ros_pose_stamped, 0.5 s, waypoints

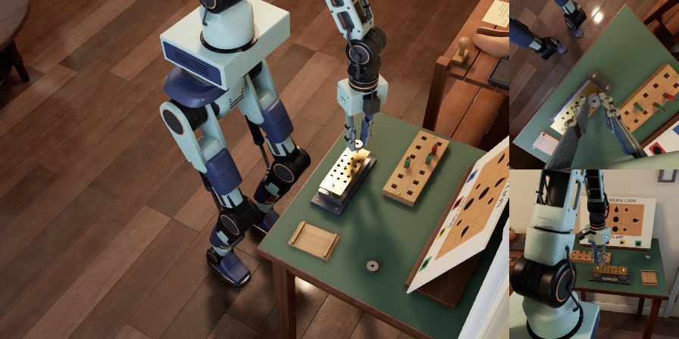R 434 -14 89, 1 -1 -100, 45 89 0, 23. Base. Camera 919 -888 1163, -45 47 -76, 77 63 -6
pose: {position: {x: 0.4344, y: -0.0141, z: 0.0895}, orientation: {x: 0.234, y: 0.972, z: -0.001, w: 0.005}}
gripper: {position: 0.0232}
base: {forward: 0.0000, left: 0.0000, turn_left: 0.000}

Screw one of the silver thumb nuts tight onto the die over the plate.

pose: {position: {x: 0.4330, y: -0.0103, z: 0.0851}, orientation: {x: 0.234, y: 0.972, z: -0.002, w: 0.005}}
gripper: {position: 0.0156}
base: {forward: -0.0001, left: 0.0001, turn_left: 0.000}
